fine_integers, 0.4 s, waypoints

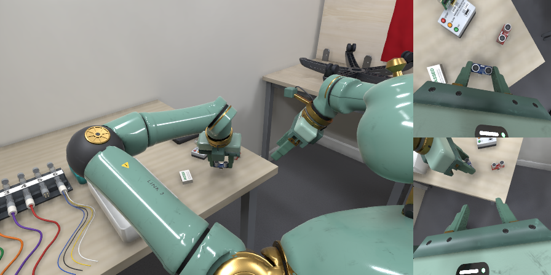R 574 93 107, 24 52 -82, 91 -42 0, 60. L 616 248 38, 38 -5 -92, -18 -98 -2, 44. Camera -53 278 514, 87 1 -50, -1 -100 -4
57414,9313,10667,-22935,-14640,-7212,5996,61587,24790,3845,30540,-2766,6174,4369

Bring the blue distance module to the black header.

57414,9310,10668,-22937,-14641,-7214,5996,61594,24363,4088,29265,-7208,5810,3028
